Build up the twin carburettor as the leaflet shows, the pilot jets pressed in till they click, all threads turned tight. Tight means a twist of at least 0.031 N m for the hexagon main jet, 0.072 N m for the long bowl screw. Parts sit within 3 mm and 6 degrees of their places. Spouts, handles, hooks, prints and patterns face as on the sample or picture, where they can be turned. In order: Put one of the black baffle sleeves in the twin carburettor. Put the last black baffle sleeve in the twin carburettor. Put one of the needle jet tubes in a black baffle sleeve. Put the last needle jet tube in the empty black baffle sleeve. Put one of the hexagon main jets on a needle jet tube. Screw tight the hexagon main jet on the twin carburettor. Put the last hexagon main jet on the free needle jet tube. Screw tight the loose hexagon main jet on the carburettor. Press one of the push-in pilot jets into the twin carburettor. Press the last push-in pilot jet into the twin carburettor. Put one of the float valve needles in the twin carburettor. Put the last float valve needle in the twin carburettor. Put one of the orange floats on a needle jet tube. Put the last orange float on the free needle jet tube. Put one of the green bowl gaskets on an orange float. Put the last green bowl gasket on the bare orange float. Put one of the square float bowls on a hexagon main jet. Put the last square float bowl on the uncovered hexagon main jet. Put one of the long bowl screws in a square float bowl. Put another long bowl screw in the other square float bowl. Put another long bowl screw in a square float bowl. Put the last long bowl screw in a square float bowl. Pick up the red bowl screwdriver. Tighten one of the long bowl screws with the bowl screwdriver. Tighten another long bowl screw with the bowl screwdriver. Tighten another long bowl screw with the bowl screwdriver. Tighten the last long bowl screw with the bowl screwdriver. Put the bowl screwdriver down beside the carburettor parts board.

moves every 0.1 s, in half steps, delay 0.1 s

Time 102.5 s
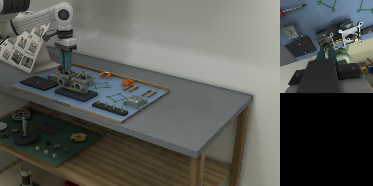C523 R425644652500600500584500446015e346608649

R500498500500392500500e500504498
R500498500500392500500e502502500
R500500498500392500500e500500500
R500500500500394500500e500504498
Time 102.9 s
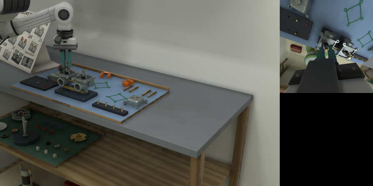C523 R425644652500600500598500521015e346608649

R500500500500392500500e500502498
R500500500500392500500e500502500
R500498500500404500491e498496502
R500500500500440500500e497492505
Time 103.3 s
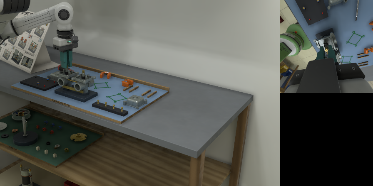C523 R425644652500600500552500585015e346609649

R500500500500476500500
Re497492503
hold
hold
